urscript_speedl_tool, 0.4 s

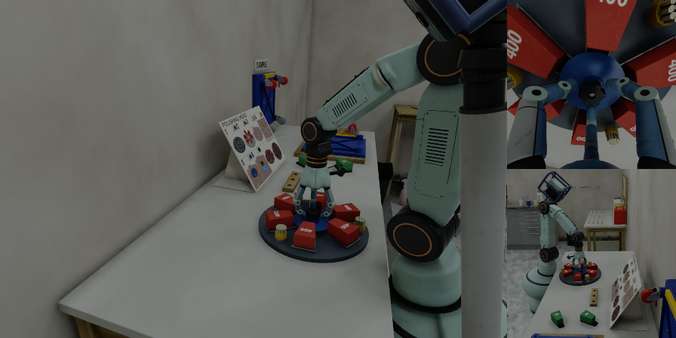R 180 440 780, 1 100 0, -19 0 -98, 49, tips 0 -33 147, 28 16 146, -28 16 147. Base. Camera 499, 0 36 93, 100 0 0

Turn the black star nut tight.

speedl(in_tool([-0.001, -0.001, 0.003, 0.00, 0.00, 0.06]), a=5)
rq_move(202)
set_thumb([0.000, 0.032, 0.000])
set_index([-0.026, -0.015, 0.000])
set_middle([0.027, -0.015, 0.000])
set_base([0.000, 0.000, 0.000])
